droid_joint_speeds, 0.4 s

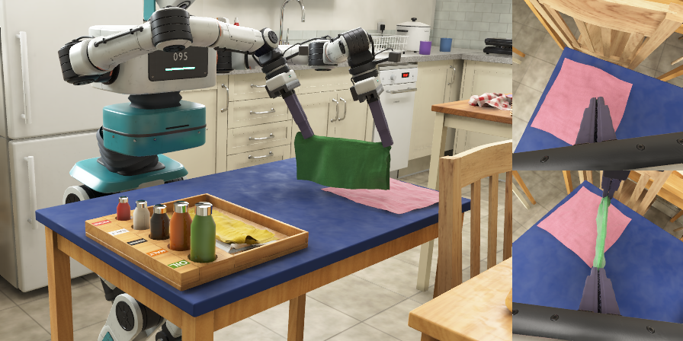R joints 109 -7 -96 89 -100 72 74, 455 172 156, 45 22 -87, 44 -90 0, 2. L joints 93 34 -82 76 69 -92 -114, 638 262 154, 35 17 -92, 45 -90 0, 2. Torso joints 244. Base. Camera 1446 -1079 480, -66 71 -26, 72 69 3

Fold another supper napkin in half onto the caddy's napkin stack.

[0.00, 0.00, 0.00, 0.00, 0.00, 0.00, 0.00, 1.00, 0.00, 0.00, 0.00, 0.00, 0.00, 0.00, 0.00, 1.00, 0.000, 0.000, 0.000, -0.013]
